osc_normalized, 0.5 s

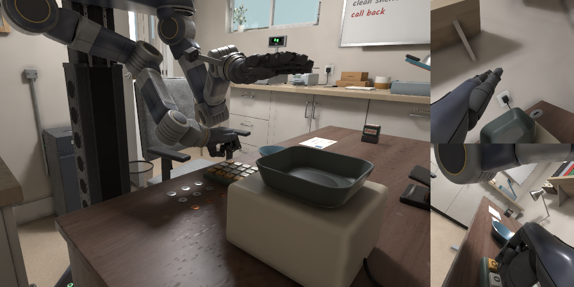R 345 201 774, 6 52 -85, 11 85 52, 0, tips 21 44 80, 17 48 125, 6 43 75, -10 40 66, -22 39 60. L 579 7 972, 54 -39 -74, -76 16 -63, 30, tips 56 -104 74, 27 -145 95, 5 -153 102, -18 -145 97, -40 -124 84. Camera 857 -387 1037, -67 69 -28, 71 70 2

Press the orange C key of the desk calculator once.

[0.002, 0.001, -0.079, 0.000, 0.000, 0.000, 1.00, 0.000, 0.000, 0.000, 0.002, -0.009, -0.002, 0.000, 0.000, 0.000, 0.000, 0.000, 0.000, 0.000, 0.000, 0.000, 0.000, 0.000, 0.000, 0.000, 0.000, 0.000, 0.37, 0.000, 0.000, 0.000, 0.000, 0.000, 0.000, 0.000, 0.000, 0.000, 0.000, 0.000, 0.000, 0.000, 0.000, 0.000]
